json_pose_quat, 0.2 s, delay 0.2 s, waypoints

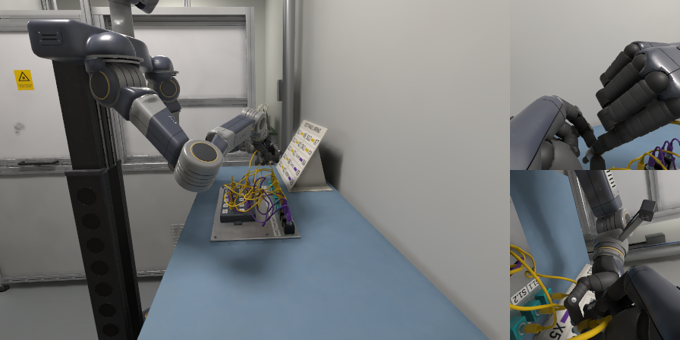R 482 86 175, 53 32 -79, -31 94 17, 0, tips 15 35 125, 16 58 126, 6 44 71, -10 40 62, -21 39 56. L 495 85 148, 2 -85 -52, -87 24 -43, 3, tips 18 -34 107, 19 -58 107, 6 -46 63, -10 -43 55, -22 -42 50. Base. Camera 384 -953 405, 5 96 -26, 100 -5 -1
{"right": {"position": [0.482, 0.086, 0.175], "rotation": [0.301, -0.124, 0.937, 0.130], "gripper": 0.000, "thumb": [0.015, 0.035, 0.125], "index": [0.016, 0.058, 0.126], "middle": [0.006, 0.044, 0.071], "ring": [-0.010, 0.040, 0.062], "little": [-0.021, 0.039, 0.056]}, "left": {"position": [0.495, 0.085, 0.148], "rotation": [0.238, 0.444, -0.751, 0.427], "gripper": 0.003, "thumb": [0.018, -0.034, 0.107], "index": [0.019, -0.058, 0.107], "middle": [0.006, -0.046, 0.063], "ring": [-0.010, -0.043, 0.055], "little": [-0.022, -0.042, 0.050]}, "base": [0.000, 0.000, 0.000]}

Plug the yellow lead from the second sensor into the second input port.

{"right": {"thumb": [0.016, 0.048, 0.121], "index": [0.018, 0.043, 0.121], "middle": [0.006, 0.044, 0.065], "ring": [-0.010, 0.040, 0.058], "little": [-0.021, 0.040, 0.053]}, "left": {"position": [0.496, 0.085, 0.148], "rotation": [0.235, 0.444, -0.751, 0.428], "gripper": 0.006, "thumb": [0.018, -0.032, 0.107], "index": [0.018, -0.060, 0.108], "little": [-0.022, -0.042, 0.052]}, "base": [0.000, 0.000, -0.001]}
